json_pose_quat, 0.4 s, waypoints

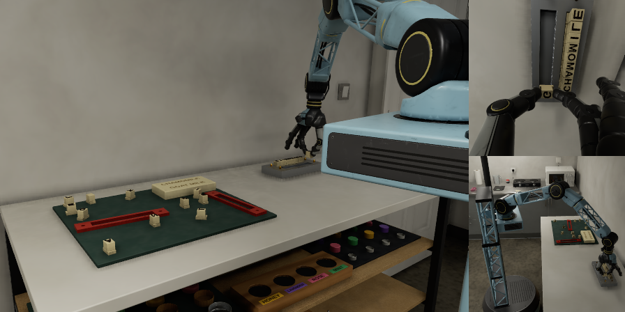R 670 -609 89, 4 -1 -100, 98 -19 5, 18, tips 0 -21 176, 30 100 174, 0 20 178, -30 101 174. Base. Camera -106 765 395, 64 -74 -21, -75 -66 2
{"arm": {"position": [0.670, -0.609, 0.089], "rotation": [0.017, 0.770, 0.637, 0.015], "gripper": 0.018, "thumb": [0.000, -0.021, 0.176], "index": [0.030, 0.100, 0.174], "middle": [0.000, 0.020, 0.178], "ring": [-0.030, 0.101, 0.174]}, "base": [0.000, 0.000, 0.000]}

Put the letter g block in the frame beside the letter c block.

{"arm": {"position": [0.670, -0.610, 0.071], "rotation": [0.019, 0.771, 0.636, 0.016], "gripper": 0.003, "thumb": [0.000, -0.017, 0.174], "index": [0.030, 0.099, 0.174], "middle": [0.000, 0.012, 0.176]}}
